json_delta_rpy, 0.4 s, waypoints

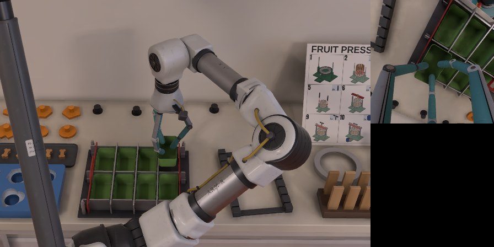R 453 -355 932, 0 0 -100, 33 94 0, 26, tips 0 -17 198, 19 10 199, -18 9 199. Base. Camera -563 -7 1980, 69 -27 -67, -34 -94 3

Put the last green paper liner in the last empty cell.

{"arm": {"position": {"x": -0.6, "y": -2.1, "z": -7.8}, "rotation": {"roll": 0.8, "pitch": -0.4, "yaw": 0.0}, "grip": 0.20, "thumb": {"thumb_x": 0.0, "thumb_y": -5.7, "thumb_z": 1.3}, "index": {"index_x": 2.3, "index_y": 4.1, "index_z": 0.7}, "middle": {"middle_x": -2.5, "middle_y": 4.5, "middle_z": 0.9}}, "base": {"forward": 0.1, "left": 0.0, "turn_left": 0.0}}
